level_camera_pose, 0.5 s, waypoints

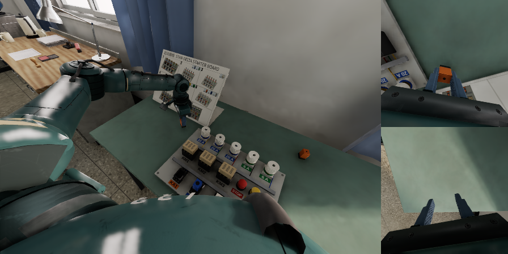R 521 379 -23, -1 100 0, 42 0 91, 50. L -39 494 500, 2 100 1, -35 0 94, 27. Base. Head 25 47. Camera 549, 0 73 68, 100 0 0
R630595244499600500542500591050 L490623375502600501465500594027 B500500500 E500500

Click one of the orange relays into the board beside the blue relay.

L490605362501600500484500599000
